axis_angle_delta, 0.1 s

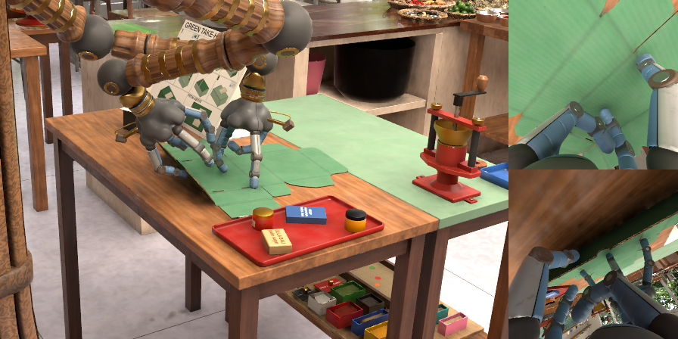R 532 33 72, 62 -24 -75, 76 -5 64, 89, tips 0 -49 180, -26 0 113, 0 60 179, -60 0 179. L 666 20 16, -18 8 -98, -39 -92 0, 195, tips 0 113 178, -26 0 114, 0 -114 177, -32 0 179. Base. Camera -630 -1225 724, 69 63 -37, 68 -73 4

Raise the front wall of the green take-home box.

right position: 1.7 -1.4 1.1; rotation: 0.44 -0.61 -0.66 10.4; gripper: 7.6; thumb: 0.0 1.5 -0.6; index: 0.0 0.0 0.1; middle: 0.0 0.1 0.0; ring: -0.1 0.0 0.0
left position: -0.5 0.2 -1.3; rotation: 0.33 0.79 -0.51 0.8; gripper: 19.2; thumb: 0.0 -0.3 0.1; index: 0.0 0.0 0.1; middle: 0.0 0.4 0.2; ring: 0.1 0.0 0.0
base: 0.0 0.0 0.0
